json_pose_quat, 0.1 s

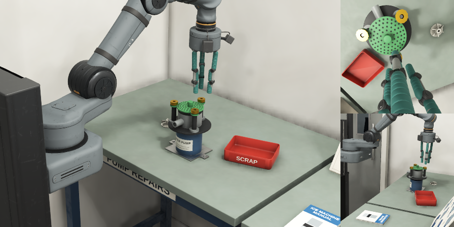R 639 11 214, -1 1 -100, -32 95 1, 36. Base. Camera -686 -1116 912, 66 63 -42, 70 -72 2
{"arm": {"position": [0.639, 0.011, 0.214], "rotation": [0.004, 0.163, -0.987, -0.004], "gripper": 0.036}, "base": [0.000, 0.000, 0.000]}

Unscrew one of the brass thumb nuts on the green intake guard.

{"arm": {"position": [0.639, 0.011, 0.194]}}
